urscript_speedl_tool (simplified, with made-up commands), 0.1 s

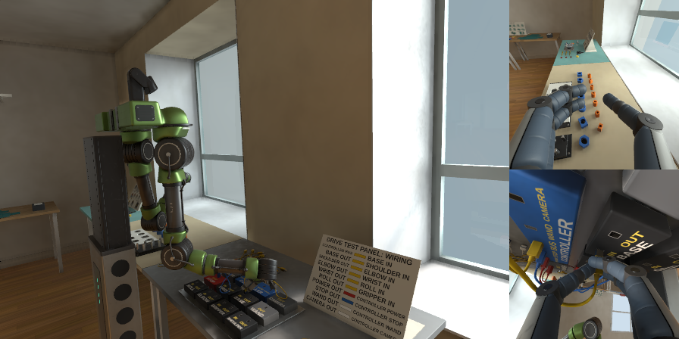R -60 647 1256, -52 71 47, -48 21 -85, 0, tips 0 -7 143, 12 1 142, -12 17 148. L -514 296 2028, -44 35 82, 89 8 45, 24, tips 0 21 145, 12 -19 146, -12 -20 147. Base. Camera 719, -1 11 99, 100 5 0

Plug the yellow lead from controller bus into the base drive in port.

right: speedl(in_tool([-0.008, 0.003, 0.019, 0.00, 0.00, 0.00]), a=5)
right: rq_move(255)
right: set_thumb([0.000, 0.000, 0.000])
right: set_index([0.000, 0.000, 0.000])
right: set_middle([0.000, 0.000, 0.000])
left: speedl(in_tool([0.000, -0.003, 0.002, 0.00, 0.00, 0.00]), a=5)
left: rq_move(206)
left: set_thumb([0.000, 0.000, 0.000])
left: set_index([0.000, 0.000, 0.000])
left: set_middle([0.000, 0.000, 0.000])
set_base([0.000, 0.000, 0.00])
